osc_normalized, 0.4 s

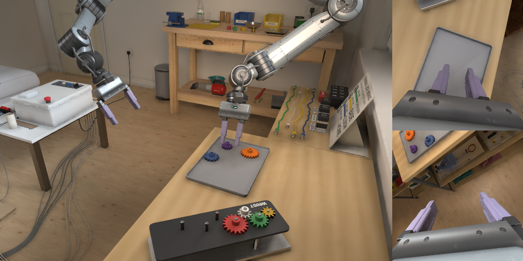R 411 15 126, -21 50 -84, 97 1 -24, 94. L 281 376 97, 46 20 -87, 39 -92 0, 36. Base. Camera 980 816 573, -68 -56 -47, -65 76 2

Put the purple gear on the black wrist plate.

[0.000, 0.000, 0.000, 0.000, 0.000, 0.000, -1.00, -0.438, -0.324, -0.098, -0.006, 0.006, -0.063, 0.22, 0.000, 0.000, 0.000]
